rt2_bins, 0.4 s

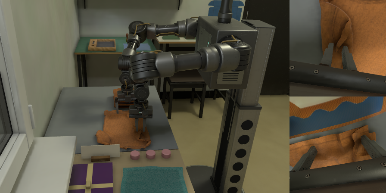R 501 -88 17, -4 0 -100, -100 -6 4, 110. L 438 138 39, 0 0 -100, 100 -5 0, 22. Base. Camera 496 1294 770, -6 -90 -43, -100 5 3

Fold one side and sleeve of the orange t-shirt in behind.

0 128 128 128 128 128 128 1 128 128 125 128 128 126 204 128 128 128
